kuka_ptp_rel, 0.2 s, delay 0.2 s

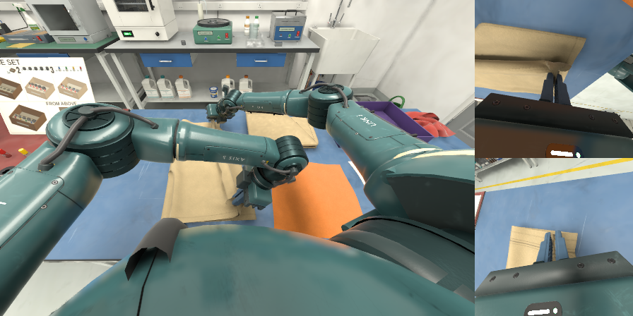R joints 81 26 -100 59 -106 29 -134, 720 -150 41, 66 28 -70, 8 -95 -30, 7. L joints 91 -24 -105 84 -90 104 -3, 293 -104 61, 17 44 -88, -93 36 0, 5. Torso joints 347. Base. Head -22 49. Camera 102 -29 472, 61 -24 -75, -37 -93 0

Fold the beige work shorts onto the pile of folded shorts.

R: PTP_REL {A1 -0.10, A2 -0.07, A3 0.05, A4 -0.27, A5 0.49, A6 0.07, A7 -0.59}
R: GRIP(32.0)
L: PTP_REL {A1 -0.26, A2 0.45, A3 -0.28, A4 0.53, A5 -0.43, A6 -0.62, A7 0.23}
L: GRIP(19.8)
